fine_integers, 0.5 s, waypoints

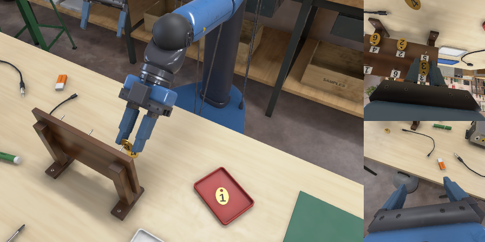R 491 -51 111, 66 26 -71, 57 -79 24, 94. L 731 330 126, 74 13 -66, -18 98 0, 27. Base. Camera 918 618 574, -50 -42 -76, -64 77 0
49106,-5087,11117,-27016,-10234,-11976,9400,73051,32990,12647,-2013,22833,945,2738,0,0,0

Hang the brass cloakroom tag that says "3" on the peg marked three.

49088,-5086,11123,-27017,-10235,-11975,9400,73437,33088,12787,-2008,22824,948,2337,6,0,0
